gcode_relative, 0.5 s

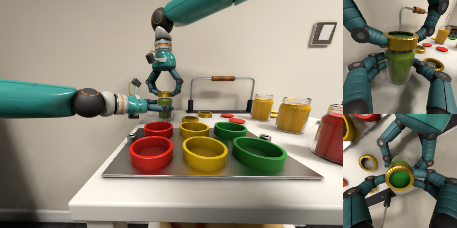R 600 -143 889, 0 -2 -100, 72 69 -1, 50, tips 0 -35 134, 12 31 131, -12 32 131. L 598 -139 845, 36 -92 -16, -93 -37 -1, 51, tips 0 34 145, 12 -35 146, -12 -34 146. Base. Camera 180 -29 926, 92 -31 -25, -32 -95 0

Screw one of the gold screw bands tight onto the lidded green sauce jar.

T1 G91 G1 X0.5 Y0.3 Z-1.0 A0.3 B-0.1 C-61.3 S34.7
T2 G91 G1 X0.0 Y0.0 Z0.0 A0.0 B0.0 C0.0 S36.1
